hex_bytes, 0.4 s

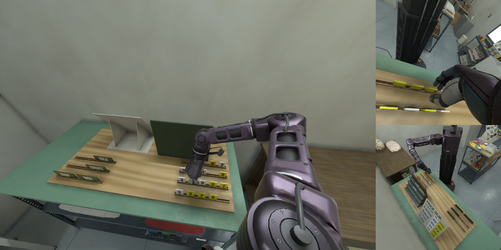R 45 536 287, 13 99 9, -53 15 -83, 18, tips 13 24 105, 20 55 105, 5 55 105, -9 34 55, -18 33 49. Base. Camera 682, 0 63 78, 100 0 0

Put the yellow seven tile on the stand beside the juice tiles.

92590DA557986D53CCC7C800800800800800800800800800800800800800800800800800800
